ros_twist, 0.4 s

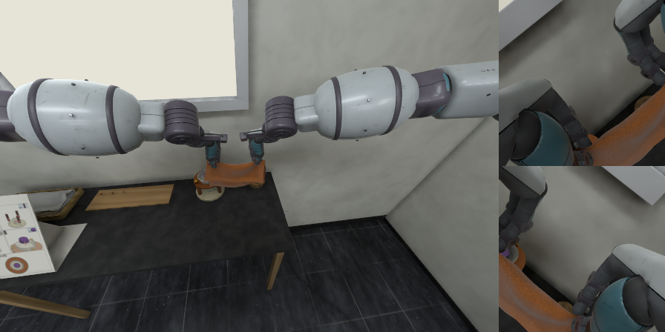R 652 -81 278, -1 -1 -100, 98 18 -1, 0, tips 22 52 151, 29 72 154, 6 69 153. L 648 85 279, 0 1 -100, -99 16 0, 0, tips 23 -50 152, 29 -71 154, 6 -68 153. Base. Head -5 42. Camera 159 -7 693, 74 -6 -67, -9 -100 0

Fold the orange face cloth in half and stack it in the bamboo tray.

right_twist: {linear: {x: 0.073, y: 0.010, z: 0.012}, angular: {x: 0.00, y: 0.00, z: 0.00}}
right_gripper: {position: 0.000}
right_thumb: {thumb_x: 0.000, thumb_y: 0.000, thumb_z: 0.000}
right_index: {index_x: 0.000, index_y: 0.000, index_z: 0.000}
right_middle: {middle_x: 0.000, middle_y: 0.000, middle_z: 0.000}
left_twist: {linear: {x: 0.074, y: 0.009, z: 0.013}, angular: {x: 0.00, y: 0.00, z: 0.00}}
left_gripper: {position: 0.000}
left_thumb: {thumb_x: 0.000, thumb_y: 0.000, thumb_z: 0.000}
left_index: {index_x: 0.000, index_y: 0.000, index_z: 0.000}
left_middle: {middle_x: 0.000, middle_y: 0.000, middle_z: 0.000}
cmd_vel: {linear: {x: 0.000, y: 0.000}, angular: {z: 0.000}}
head: {pan: 0.00, tilt: 0.00}
